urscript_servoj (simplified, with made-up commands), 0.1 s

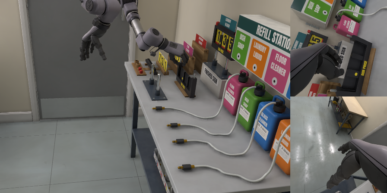R joints 52 -22 18 155 95 -15, 523 17 1024, 22 9 -97, -74 -63 -23, 96, tips 15 -12 123, 26 105 124, 5 106 125, -16 106 122, -40 102 103. L joints -1 12 57 -59 -55 77, 372 518 911, -21 51 -84, -67 -70 -25, 17, tips 15 -31 124, 22 -63 125, 5 -63 126, -11 -40 66, -27 -38 60. Torso joints 716. Base. Camera 1720 -200 1453, -83 32 -45, 33 94 6
right: servoj([0.9124, -0.3861, 0.3134, 2.7118, 1.6501, -0.2659])
right: rq_move(0)
right: set_thumb([0.015, -0.012, 0.123])
right: set_index([0.026, 0.105, 0.124])
right: set_middle([0.005, 0.106, 0.125])
right: set_ring([-0.016, 0.106, 0.122])
right: set_little([-0.040, 0.102, 0.103])
left: servoj([-0.0178, 0.2019, 0.9883, -1.0320, -0.9661, 1.3448])
left: rq_move(209)
left: set_thumb([0.015, -0.031, 0.124])
left: set_index([0.022, -0.063, 0.125])
left: set_middle([0.005, -0.063, 0.126])
left: set_ring([-0.011, -0.040, 0.066])
left: set_little([-0.027, -0.038, 0.060])
set_torso([0.716])
set_base([0.000, 0.000, 0.0000])

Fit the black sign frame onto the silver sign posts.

right: servoj([0.9127, -0.3864, 0.3125, 2.7119, 1.6504, -0.2655])
left: servoj([0.0161, 0.2331, 0.9626, -0.9074, -0.9545, 1.4187])
left: set_thumb([0.015, -0.030, 0.124])
left: set_ring([-0.010, -0.040, 0.066])
left: set_little([-0.027, -0.037, 0.060])
